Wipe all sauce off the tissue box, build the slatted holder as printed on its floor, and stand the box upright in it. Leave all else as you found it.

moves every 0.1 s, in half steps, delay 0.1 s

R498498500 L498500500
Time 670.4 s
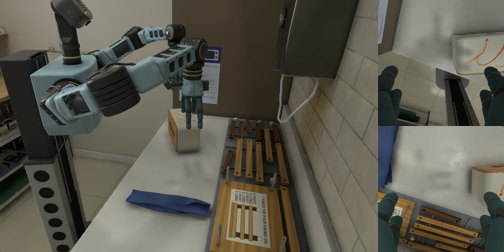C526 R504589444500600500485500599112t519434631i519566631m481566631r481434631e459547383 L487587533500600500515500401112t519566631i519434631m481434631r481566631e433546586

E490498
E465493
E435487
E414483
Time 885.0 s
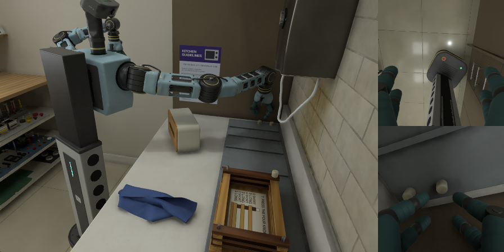C526 R595628542511597522411500546030t518477631i519523631m481523631r481477631e522580493 L396587618500600500598500482112t519566631i519434631m481434631r481566631e324557621

R496536501
R498526498
hold
hold
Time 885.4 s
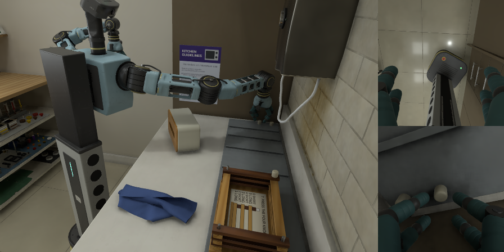C526 R595634543511597522411500546030t518477631i519523631m481523631r481477631e521582494 L396587618500600500598500482112t519566631i519434631m481434631r481566631e324557621

Rt500506500i500494500m500494500r500506500
Rt500504499i500495499m500494499r500505499
Rt500515495i500478492m500477492r500522492
Rt500505500i500495500m500495500r500504500
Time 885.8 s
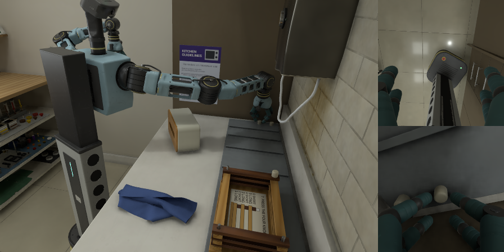C526 R595634543511597522411500546021t518481631i519519631m481518631r481482630e521582494 L396587618500600500598500482112t519566631i519434631m481434631r481566631e324557621

Rt500497501i500503501m500498501r500501501
Rt500502500i500495499m500499501r500501501
Rt500517492i500473486m500477487r500522488
Rt500530483i500458471m500462471r500538472
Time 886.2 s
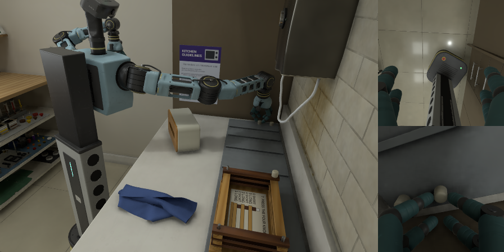C526 R595634543511597522411500546015t518484630i519515630m481510629r481489629e521582494 L396587618500600500598500482112t519566631i519434631m481434631r481566631e324557621

Rt500531481i500457467m500464469r500536470
Rt500529483i500458468m500467472r500534473
Ri500459469m500468473r500533474
Rt500528484r500532474
Rm500468474
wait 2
Rt500527484i500460470r500532475
R495494497
R494474491t500527485m500469475
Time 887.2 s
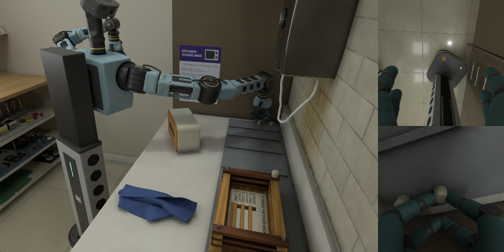C526 R595634543511597522411500546011t518486629i519514630m481504627r481495627e521582494 L396587618500600500598500482112t519566631i519434631m481434631r481566631e324557621

R487454478i500459470m500468474
R472448449
R454456414502498500500
R441464388502496500500
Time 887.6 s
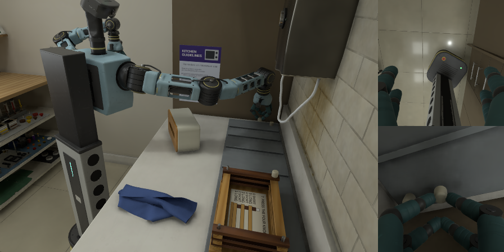C526 R593628538512597522411501546011t518486629i519514630m481504627r481495627e521581489 L396587618500600499598500482112t519566631i519434631m481434631r481566631e324557621

R433470373
R431472370500494502500
R429474372
R429472372499494504500
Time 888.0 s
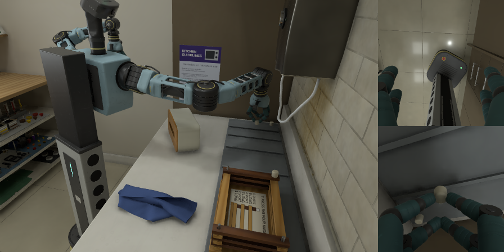C526 R584623519512597523410501544011t518486629i519514630m481504627r481495627e516577464 L396587618500600500598500482112t519566631i519434631m481434631r481566631e324557621

R429472370
R429474370498496502500
R429474370500496502500e411430419
R429474370500496502500
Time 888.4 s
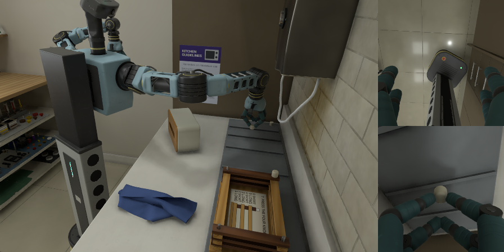C526 R573619498512597522409501542011t518486629i519514630m481504627r481495627e504564446 L396587618500600499598500482112t519566631i519434631m481434631r481566631e324557621

R430474368500496502500
R430476368500496502500
R431476370500496502500
R431476370500496502500
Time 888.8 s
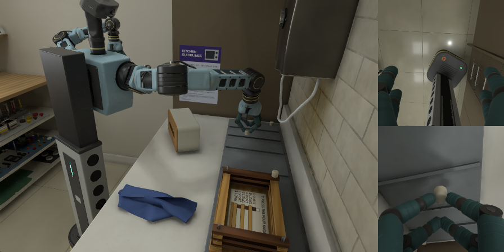C526 R562616477511597523408501540011t518486629i519514630m481504627r481495627e489555435 L396587618500600500598500482112t519566631i519434631m481434631r481566631e324557621

R431474370500496502500e406486465
R432474367500496502500e412494470
R432474367500496502500e415498476
R432476367500496502500e422498482
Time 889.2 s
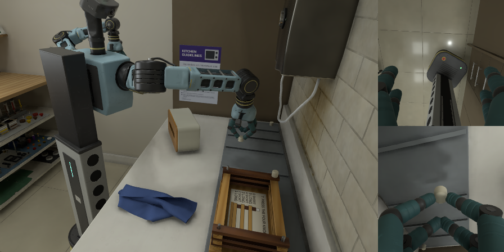C526 R552612457510597523408500538011t518486629i519514630m481504627r481495627e473552429 L396587618500600500598500482112t519566631i519434631m481434631r481566631e324557621

R431476372500496500500e425502486
R434478377498496500500e436504489
R441478388498496500500
R452482410
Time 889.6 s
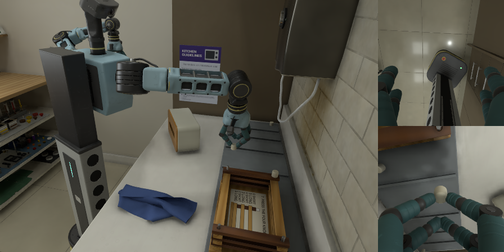C526 R542608437510597524407500536011t518486629i519514630m481504627r481495627e461552426 L396587618500600500598500482112t519566631i519434631m481434631r481566631e324557621

R465488434e476512495
R476492456500498502500e484524493
R483494471e490530492
R490496482
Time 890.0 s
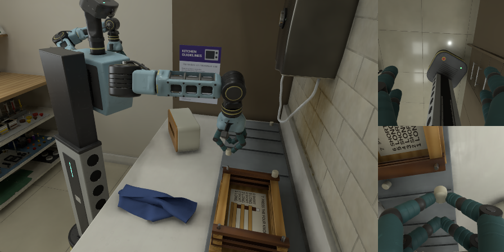C526 R536606426509597524406500535011t518486629i519514630m481504627r481495627e456554425 L396587618500600500598500482112t519566631i519434631m481434631r481566631e324557621

hold
hold
hold
hold
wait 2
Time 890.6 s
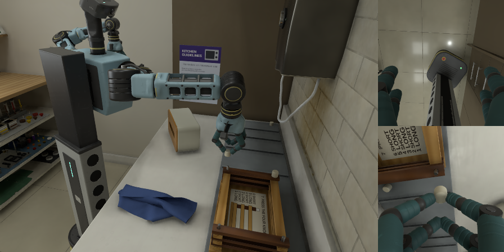C526 R535606424508597524406500535011t518486629i519514630m481504627r481495627e455556424 L396587618500600500598500482112t519566631i519434631m481434631r481566631e324557621

hold
R500498500
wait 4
Rt500526486i500459469m500469475 B494497500
B484492500
B472486501
